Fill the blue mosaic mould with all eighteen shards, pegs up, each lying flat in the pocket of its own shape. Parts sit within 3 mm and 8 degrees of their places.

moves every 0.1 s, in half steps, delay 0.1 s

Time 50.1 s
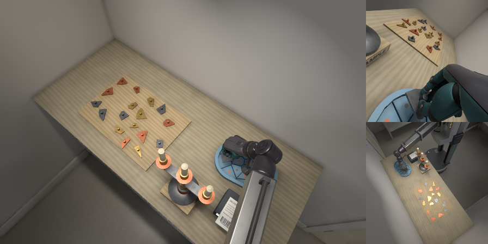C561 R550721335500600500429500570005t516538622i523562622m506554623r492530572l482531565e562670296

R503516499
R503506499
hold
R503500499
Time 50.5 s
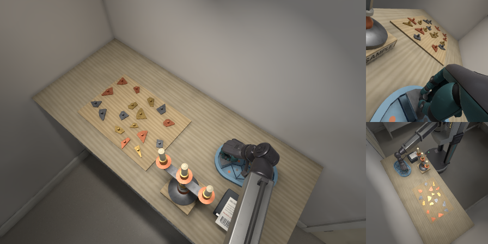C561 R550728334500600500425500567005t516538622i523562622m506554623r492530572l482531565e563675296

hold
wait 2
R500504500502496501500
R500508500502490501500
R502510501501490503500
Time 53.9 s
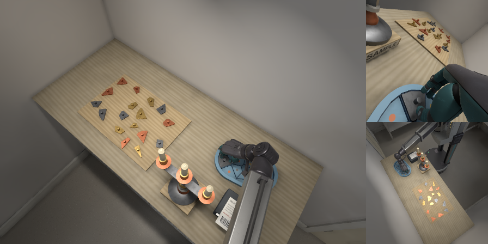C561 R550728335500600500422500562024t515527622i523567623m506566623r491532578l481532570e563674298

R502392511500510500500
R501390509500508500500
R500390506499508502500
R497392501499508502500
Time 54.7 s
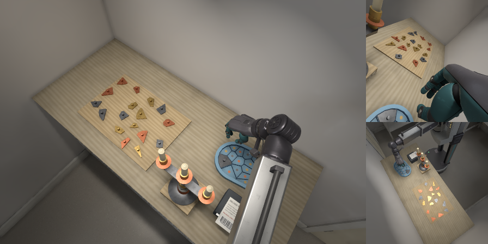C561 R548680338501600500431501572020t515530622i523565623m506566623r491532578l481532570e559633298

R443424535500516500500
R428450549500518500500
R416470557499520502500
R414484559501520503500
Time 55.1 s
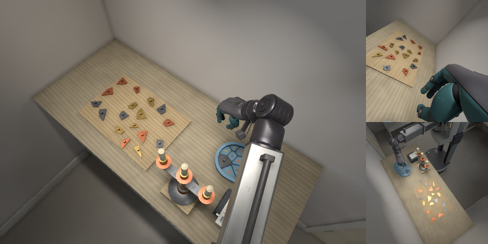C561 R535664345500600500440500580020t515530622i523565623m506566623r491532578l481532570e547619302

R410492557502520501500
R407498554502520501500
R406500550502520501500
R406500545502520501500
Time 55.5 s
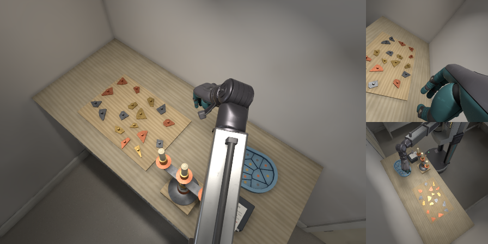C561 R515661358500600500453500589020t515530622i523565623m506566623r491532578l481532570e527617311

R401500541502520501500
R398500536500522500500
R398500532500522500500
R398500525502520501500
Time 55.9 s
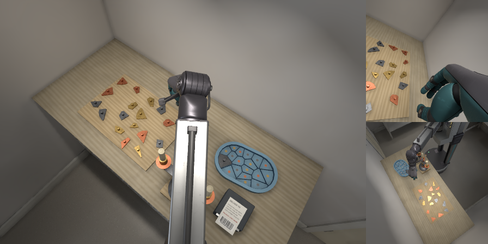C561 R495661366500600500466500594020t515530622i523565623m506566623r491532578l481532570e504617318

R398498519502520501500
R395498514502520501500
R393500509502520501500
R393504503500520500500
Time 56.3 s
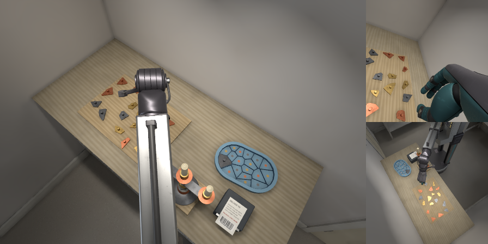C561 R468661371500600500484500599020t515530622i523565623m506566623r491532578l481532570e480617320

R394508499500522500500
R399520496502520501500
R404536496502518501500
R420560499499514502500
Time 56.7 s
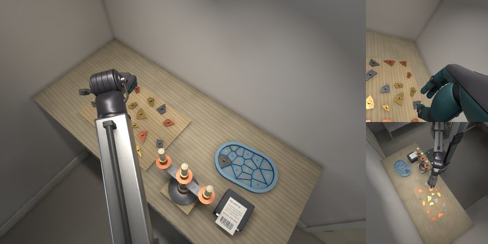C561 R444664371500600500500500600020t515530622i523565623m506566623r491532578l481532570e455619320

R439580504499510502500
R461596508500508500500
R476602508
R487604508500502500500
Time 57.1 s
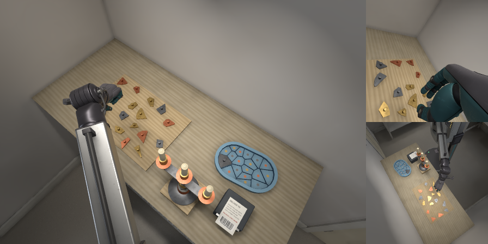C561 R430681372500600500509500600020t515530622i523565623m506566623r491532578l481532570e440634320

R493604508
R494606504501502503500
R496606501
R499604497
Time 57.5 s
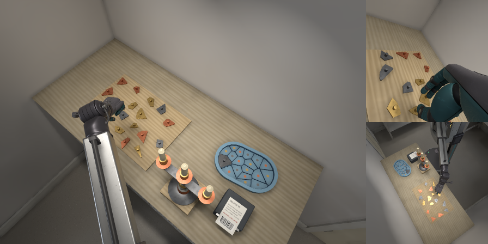C561 R427705373500600500511500599020t515530622i523565623m506566623r491532578l481532570e437655322

R501596498500500500500
R503568499
R503540499
R503518499
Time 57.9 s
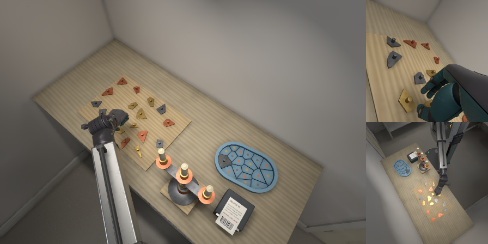C561 R426725373500600500511500599020t515530622i523565623m506566623r491532578l481532570e436672322

R503506499
hold
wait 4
R504498499
hold
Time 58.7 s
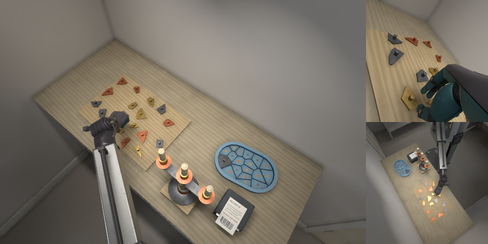C561 R426728373500600500511500599020t515530622i523565623m506566623r491532578l481532570e436675322

hold
hold
R486494510500502500500
R472492518
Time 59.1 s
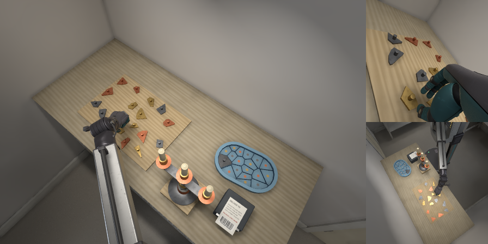C561 R426728373500600500511500599020t515530622i523565623m506566623r491532578l481532570e437675322

R481496512
R496500505
hold
R503498499
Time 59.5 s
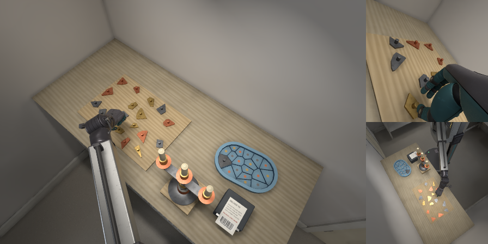C561 R422728375500600500512500599020t515530622i523565623m506566623r491532578l481532570e432674324

hold
hold
R503510499
R503520499
R502528501
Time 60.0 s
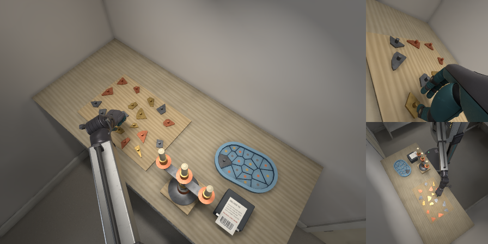C561 R422729375500600500512500599020t515530622i523565623m506566623r491532578l481532570e433675324

R502532501
R503528499
R503518499
R503508499
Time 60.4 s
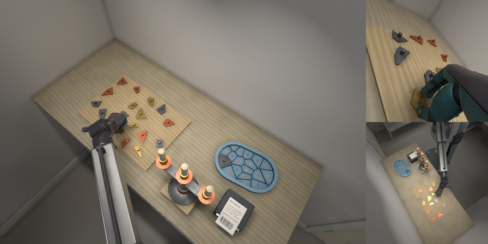C561 R422735375500600500512500599020t515530622i523565623m506566623r491532578l481532570e432681324

hold
hold
Rt500503500i500497500m500497500
Rt500504500i500495499m500496500
Rt500504500m500496500
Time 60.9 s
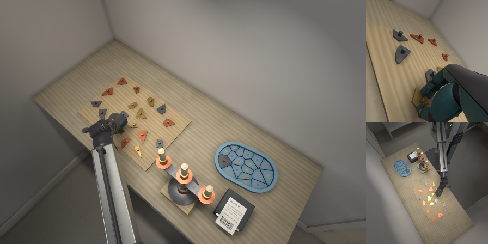C561 R422736375500600500512500599018t515531622i523564623m506564623r491532578l481532570e432682324

Rt500504500i500496499m500495500
Rt500504500i500499500m500496500
Rt500504500m500495500
Rt500502500m500495500
